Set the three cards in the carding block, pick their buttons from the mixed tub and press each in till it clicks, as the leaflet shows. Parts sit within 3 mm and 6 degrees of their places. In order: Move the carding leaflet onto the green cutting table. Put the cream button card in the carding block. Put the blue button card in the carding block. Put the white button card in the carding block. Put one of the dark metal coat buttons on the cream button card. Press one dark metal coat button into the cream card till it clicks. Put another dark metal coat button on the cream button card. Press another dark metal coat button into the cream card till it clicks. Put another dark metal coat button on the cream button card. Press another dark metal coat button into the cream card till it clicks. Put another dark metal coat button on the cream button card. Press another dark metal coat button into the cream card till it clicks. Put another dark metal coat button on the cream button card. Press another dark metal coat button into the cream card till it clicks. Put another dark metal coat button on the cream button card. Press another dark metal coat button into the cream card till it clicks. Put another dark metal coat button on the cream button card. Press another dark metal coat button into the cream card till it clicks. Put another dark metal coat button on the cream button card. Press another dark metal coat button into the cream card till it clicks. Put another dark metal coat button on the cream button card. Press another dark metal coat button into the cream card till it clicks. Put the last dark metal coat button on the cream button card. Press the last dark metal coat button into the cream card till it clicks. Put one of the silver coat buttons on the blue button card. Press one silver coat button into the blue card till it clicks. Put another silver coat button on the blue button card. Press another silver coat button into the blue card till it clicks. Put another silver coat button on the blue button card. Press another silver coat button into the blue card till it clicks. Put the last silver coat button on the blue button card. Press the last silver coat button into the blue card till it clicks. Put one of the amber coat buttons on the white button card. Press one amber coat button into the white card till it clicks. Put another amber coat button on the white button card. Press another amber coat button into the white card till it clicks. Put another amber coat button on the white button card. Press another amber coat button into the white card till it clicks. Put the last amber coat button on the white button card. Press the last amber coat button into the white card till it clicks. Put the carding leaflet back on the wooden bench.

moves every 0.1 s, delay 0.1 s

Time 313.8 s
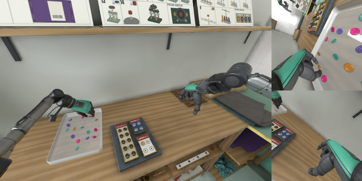C533 R562580344501600499464501593049t515503625i515591625m506543574r490540566l478539560e625549258 L431625369499594535400498501013t515472624i515433626m506456574r490460566l479461560e412573274 E494526

hold
Lt500495500i500506500
hold
Lt500498499i500502499
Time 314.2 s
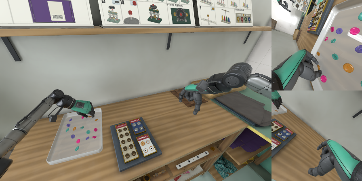C533 R562580344501600499464501593049t515503625i515591625m506543574r490540566l478539560e625549259 L431625369499594535400499501010t515470625i515435626m506456574r490460566l479461560e412573274 E494526

Lt500498499i500503499m500500499r500500499l500500499
Lt500497499r500500498
Lt500497500m500500498l500500498
hold
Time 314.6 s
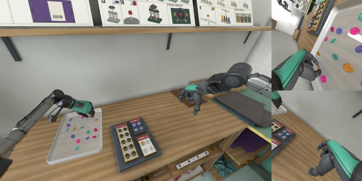C533 R562580344501600499464501593049t515503625i515591625m506543574r490540566l478539560e625549259 L431626369499594535400499501007t515468624i515437625m507456573r490460565l478461559e412573274 E494526

hold
hold
L500495500
L500488500
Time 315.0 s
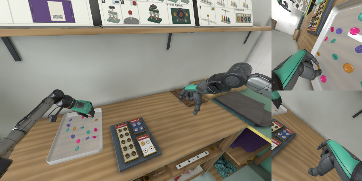C533 R562580344501600499464501593049t515503625i515591625m506543574r490540566l478539560e625549259 L431625369499594535400498501007t515468624i515437626m507456572r490460564l478461558e412573274 E494526

L505480498500498500500
L512476494500494500500
L527480486500487500500
L543486479500480500500
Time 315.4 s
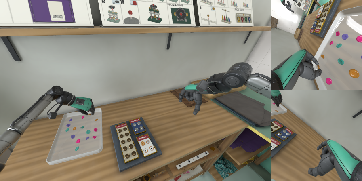C533 R562580344501600499464501593049t515503625i515591625m506543574r490540566l478539560e625549258 L434618367496594535400498495007t515468624i515437626m507456572r490460564l478461558e409573271 E494526

L555492473500476500500e486517472
L561493471500473499500e493515479
L564494470500472499500e504516487
L564494470500471499500e517520495
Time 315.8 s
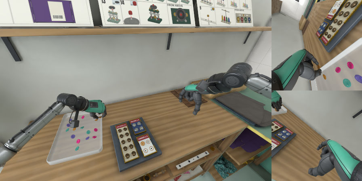C533 R562580344501600499464501593049t515503625i515591625m506543574r490540566l478539560e625549259 L456615357485594532408498461007t515468624i515437626m507456572r490460564l478461558e404580261 E494526

L563495470500472499500
L563497471500473499500
L563500471500474500500
L562501471500474500500
